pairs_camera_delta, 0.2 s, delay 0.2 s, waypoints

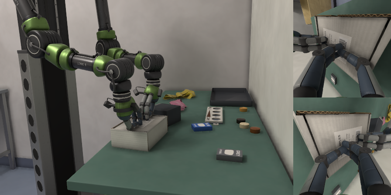R -39 99 979, 30 59 75, 26 -81 53, 0, tips 0 3 141, 12 8 148, -12 9 148. L -3 81 1062, -23 86 -46, 32 52 80, 0, tips 0 -3 141, 12 -7 147, -12 -8 148. Base. Camera 374, -4 -98 -20

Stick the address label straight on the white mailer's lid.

R: position x=-3 y=+6 z=+1 rotation rx=+0.1 ry=-0.1 rz=+0.7 thumb thumb_x=+0 thumb_y=-4 thumb_z=+2 index index_x=+0 index_y=-8 index_z=-3 middle middle_x=+0 middle_y=-9 middle_z=-4 | L: position x=+3 y=+2 z=+11 rotation rx=+0.7 ry=-0.1 rz=+0.2 thumb thumb_x=+0 thumb_y=+2 thumb_z=+1 index index_x=+0 index_y=+6 index_z=-2 middle middle_x=+0 middle_y=+9 middle_z=-3 | base forward=+0 left=+0 turn_left=+0.0
